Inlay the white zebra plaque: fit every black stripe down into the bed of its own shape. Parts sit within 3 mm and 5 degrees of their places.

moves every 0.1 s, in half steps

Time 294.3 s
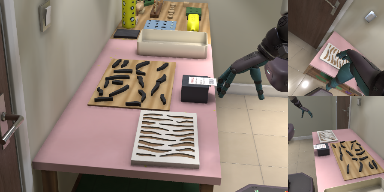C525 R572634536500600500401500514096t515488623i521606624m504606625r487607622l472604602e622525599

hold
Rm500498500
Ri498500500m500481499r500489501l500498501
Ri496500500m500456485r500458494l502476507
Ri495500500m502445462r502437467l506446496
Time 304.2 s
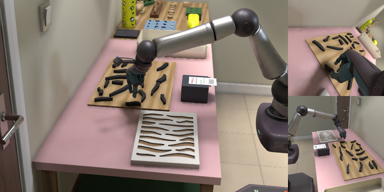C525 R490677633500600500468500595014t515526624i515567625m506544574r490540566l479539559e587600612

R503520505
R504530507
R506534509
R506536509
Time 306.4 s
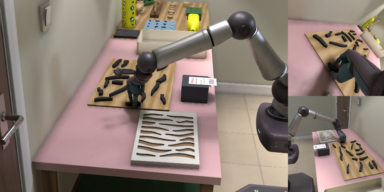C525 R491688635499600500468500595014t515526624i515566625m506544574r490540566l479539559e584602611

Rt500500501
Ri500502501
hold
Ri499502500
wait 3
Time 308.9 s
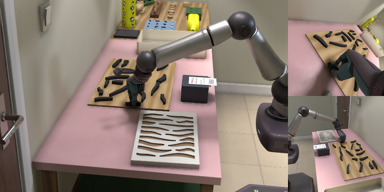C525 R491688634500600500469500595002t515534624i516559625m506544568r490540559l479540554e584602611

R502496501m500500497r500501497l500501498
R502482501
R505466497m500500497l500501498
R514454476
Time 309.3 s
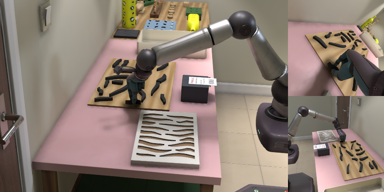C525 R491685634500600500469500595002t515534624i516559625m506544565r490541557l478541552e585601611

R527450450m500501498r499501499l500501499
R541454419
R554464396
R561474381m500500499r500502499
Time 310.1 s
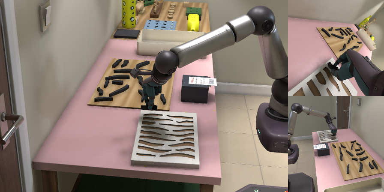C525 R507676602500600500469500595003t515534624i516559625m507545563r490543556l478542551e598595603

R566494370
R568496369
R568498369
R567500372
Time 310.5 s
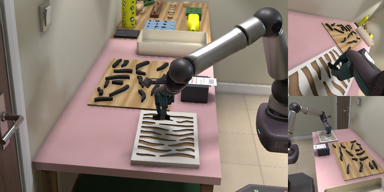C525 R517676582500600500469500595003t515534624i516559625m507545563r490543556l478542551e602595597

R567504372
R566506370
R565510372
R561514381e501522454
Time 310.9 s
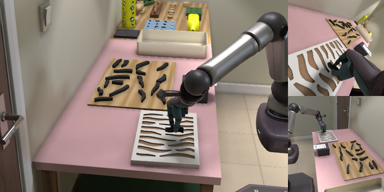C525 R527677562500600500469500595003t515534624i516559625m507545563r490543556l478542551e604597589

R554518396
R543522419
R531524445
R519516468
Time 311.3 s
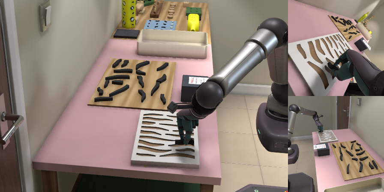C525 R534681549500600500469500595003t515534624i516559625m507545563r490543556l478542551e604600584

hold
hold
hold
R502500501
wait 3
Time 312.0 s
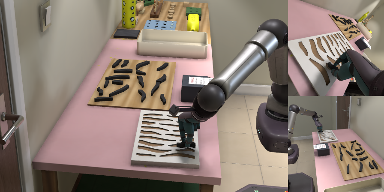C525 R535682548500600500469500595003t515534624i516559625m507545563r490543556l478542551e604601582

hold
hold
hold
hold
R500496502
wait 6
R500506500502502500500
R498512500502504500500
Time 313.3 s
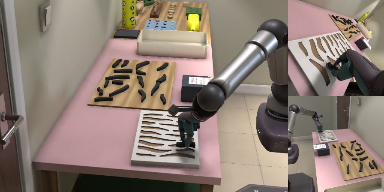C525 R534682548501600500469500595003t515534624i516559625m507545563r490543556l478542551e604601582

R498516500
R500516502
R500514502
R503512503
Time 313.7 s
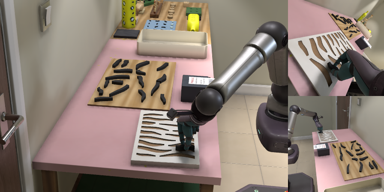C525 R534685548501600501470499596003t515534624i516559625m507545563r490543556l478542551e603602581

R502514501
R502514501
R502512501
hold
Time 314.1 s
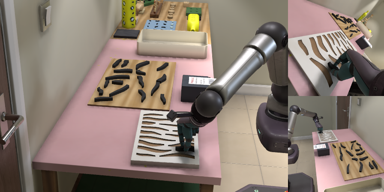C525 R534686548500600501470499596002t515534624i516559625m507545563r490543556l478542551e603602581

hold
hold
R502502500t501504499i501496499
R502498500t500501500i500500501
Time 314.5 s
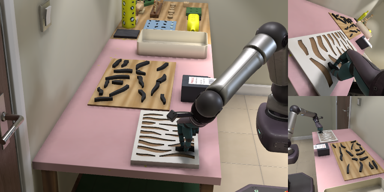C525 R534686548500600501470499596003t515534624i516559625m507545563r490543556l478542551e603603581

Rt500498500i500502500
R502498501t500497500i500503500
R502492501
R502484501
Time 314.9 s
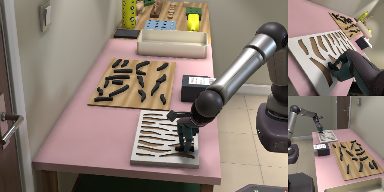C525 R534686548501600501470499595007t515531624i516562625m507545563r490543556l478542551e603603581

R502476501i499501500
R502472501500498500500i499502500m500500502r500499502l500500502
R504478501498486500500t500499500m500499507r500498506l501498505
R506486500498470500500t500500501i500499500m500499511r500497510l501497508
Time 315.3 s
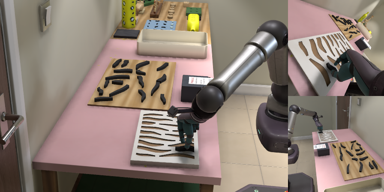C525 R534682548501600501467500594008t515530624i515564625m507544567r490541560l478541554e604601582

R506492500498434500500t500500501r500498507l501498506
R506496500498402500500t500503500i500497500r500499504
R504496501498376500500t500502500r500500501
R504498501499364502500i500499500
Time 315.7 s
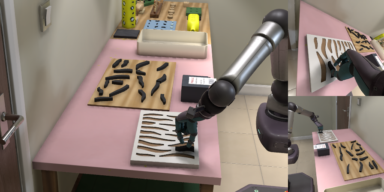C525 R534682548501600500426501567005t515532624i515561625m507544574r490540566l479539559e610594590

R504498501499358502500t500501500
R504498501499360502500
R506496500499380502500
R504498501499408502500
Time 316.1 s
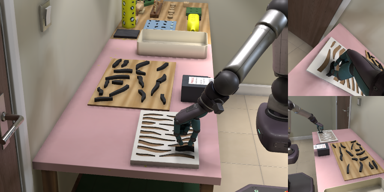C525 R535682548501600500400501503004t515533624i515561625m507544574r490540566l479539559e616587604

R502504501499444502500
R500514502
R502520501
R502524501500496500500
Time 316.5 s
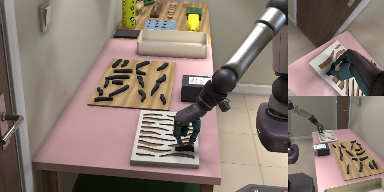C525 R535683548500600500401500485004t514533624i515561625m507544574r490540566l479539559e616586608

R502534501
R500536502
R502534501
hold
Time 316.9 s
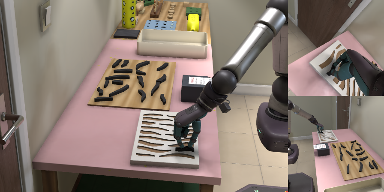C525 R535684547500600499401500485004t514533624i516560625m507544574r490540566l479539559e616586607

R501534504t501501500
hold
Ri500501501
Ri500501500
Ri500501500m500500499r500500499
Ri500501500l500500499
R501532504i500499500
R501516504t501500500i500500501
R500498506t501498500i500502500m500499501r500500501l500500501
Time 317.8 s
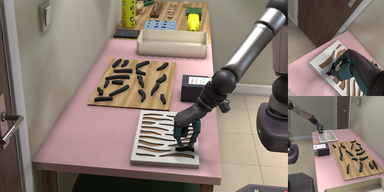C525 R535684547500600499401500485004t514532624i516559625m507544573r490540565l479539558e616586607

R488478528502502500500t501497500i500504500
R476460553i499506500
R456452587500504500500t500497501i499505501
R444460613500504500500
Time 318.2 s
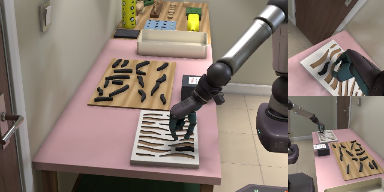C525 R530679555500600500401500486010t515529624i515565625m507543574r490540566l478539559e617585611

R434474630500506500500t500499500i500501500
R430484637500506500500i500499500
R428488640500506500500
R429490642499506502500
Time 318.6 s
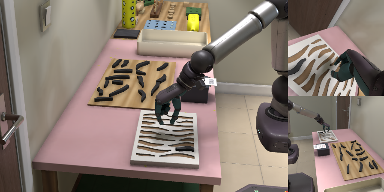C525 R519676576501600500401501489010t515528624i515565626m507543574r490540566l478539559e617584617

R429492642500506502500
R429494642500506502500
R429496642500506500500
R431498641
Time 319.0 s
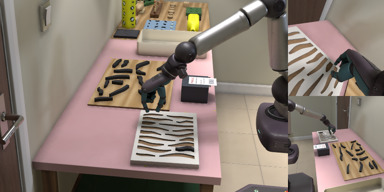C525 R507676597501600500400501492010t515528624i515565626m507543574r490540566l478539559e612585623

R431498641500506500500
R431498641
R429500642500506502500e450528564
R429500642e447532569
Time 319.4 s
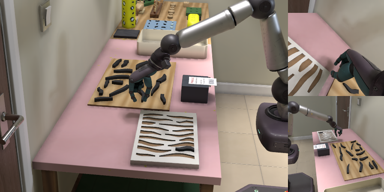C525 R496676618501600500400501494010t515528624i515565626m507543574r490540566l478539559e605588631

R429502644500506502500
R429502644500506500500
R429504642
R431506641500506500500
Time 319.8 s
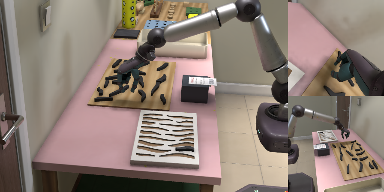C525 R484676640501600500400501497010t515528624i515565626m507543574r490540566l478539559e596594641

R430506639
R430508639500506502500
R431510641500506502500
R430512639500506502500
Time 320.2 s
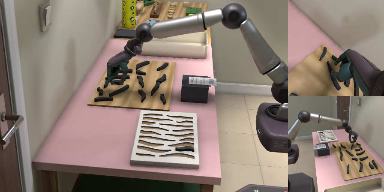C525 R473678661501600500400501500010t515528624i515565626m507543574r490540566l478539559e587604651

R434516632
R441518618500504502500
R456522594
R467522566500504502500
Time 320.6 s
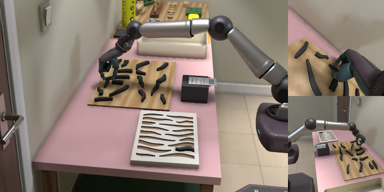C525 R463681679500600500400500502010t515528624i515565626m507543574r490540566l478539559e577618659

R481516540
hold
R498502507500500500500
hold
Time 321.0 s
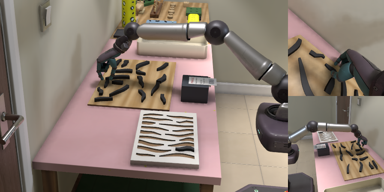C525 R461682683500600500400500503010t515528624i515565626m507543574r490540566l478539559e574623661

hold
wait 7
R501498498
hold
hold
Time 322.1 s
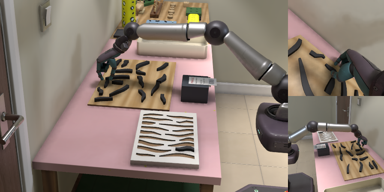C525 R461682682500600500400500503010t515528624i515565626m507543574r490540566l478539559e574624661

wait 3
R504508499
R504516499
R504522499
R502520500
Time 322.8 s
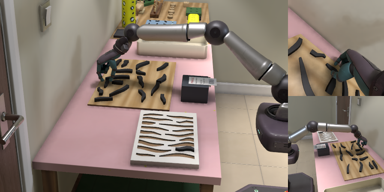C525 R461684682500600500400500503010t515528624i515565626m507543574r490540566l478539559e574624661

R502518500
R502512500t500504500i500494500
R502508500
R502504500t500504500i501494500
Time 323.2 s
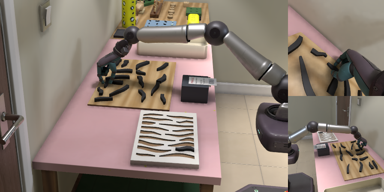C525 R461687682500600500400500503005t515531624i515561626m507543574r490540566l478539559e574624661

Rt500504500i501494500
Rt500504500i501494500
Rt500502499i500496498
Rt501506498i501492497m500500498r500501498l501500498
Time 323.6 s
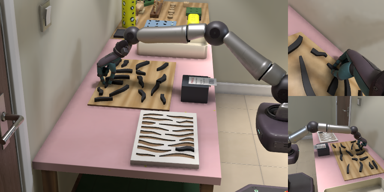C525 R461687682500600500400500503002t515533625i516557626m507543574r490540566l478539559e574624661

Rt501508497i502492496m500500497r500500497
Rt501510497i501492497m500500497r500500497l501500497
R502496500m500500497r500500497
R502482500t501508498m500500497r500500497l501500498
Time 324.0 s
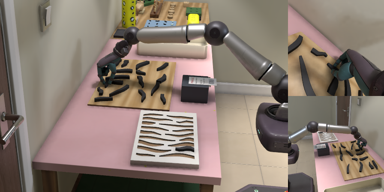C525 R461687682500600500400500503001t515533624i516557625m507543571r490540562l479539556e574624661

R503464495500498500500m500500497r500500497l500500498
R511454470500490500500
R519452437500480500500m500500497r500501497l500500498
R529460402500470500500
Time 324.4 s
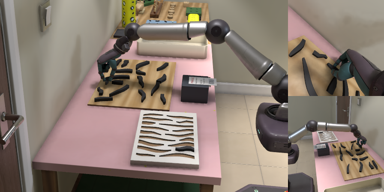C525 R462682679500600500400500499002t515533624i516557625m507543567r490540559l479539554e575621660

R535468378500462500500m500500497r500501498l500501498
R537478363500458500500
R540482356500456500500m500501498r499501498
R541486351500454500500
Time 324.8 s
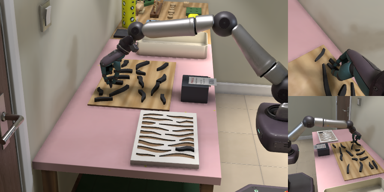C525 R468678659500600500402500478002t515533624i516557625m507544564r490541557l479540552e581613657

R541488351500454500500m500501498r499501499l500501499
R543490351498454500500
R543492353498454500500
R543494353498454500500
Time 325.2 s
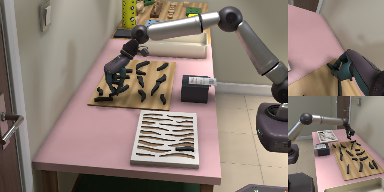C525 R474676636500600500411500455002t515533624i516557625m507545563r490542556l478541551e584608654

R541494353500454500500
R541496353500454498500
R541496351500454498500
R541496353500454500500e484506479
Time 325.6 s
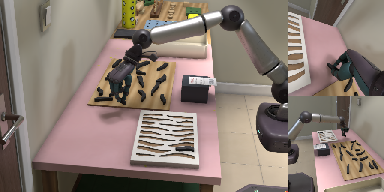C525 R480676614500600500424501435002t515533624i516557625m507545563r490542556l478541551e584606650

R543498353498454500500e480510478
R541500353498454500500
R541500353498454500500
R541500353500454500500
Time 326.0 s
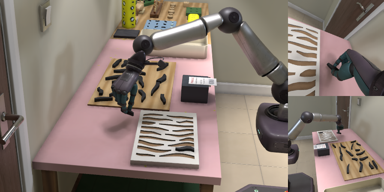C525 R487676591500600500443500418002t515533624i516557625m507545563r490542556l478541551e581607646

R541502353500454500500
R541502353498454500500
R541506353498454499500
R542506355498454500500
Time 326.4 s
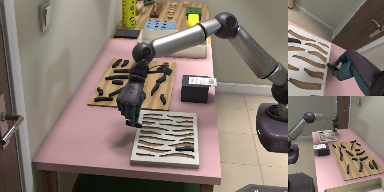C525 R493677568500600500464500407002t515533624i516557625m507545563r490542556l478541551e576611638

R542510357500456500500
R541512368500458500500
R536514382500464500500
R526518409498472500500
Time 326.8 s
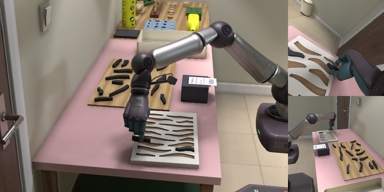C525 R499679547501600500487500401002t515533624i516557625m507545563r490542556l478541551e570616627

R519520435498480500500
R512514464498488500500
R508508483
hold
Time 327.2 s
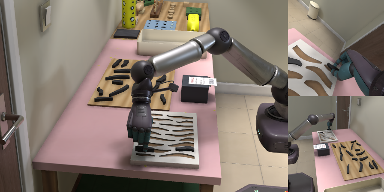C525 R501681539501600500495500400002t515533624i516557625m507545563r490542556l478541551e567620622

R504500499
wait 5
R501498504
hold
hold
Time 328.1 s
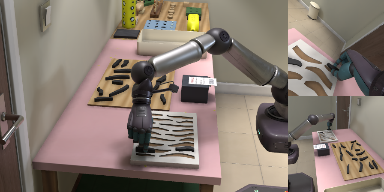C525 R502682539501600500496500400002t515533624i516557625m507545563r490542556l478541551e567620622

hold
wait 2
R503504505502502500500
R506510507504504501500
R506514507
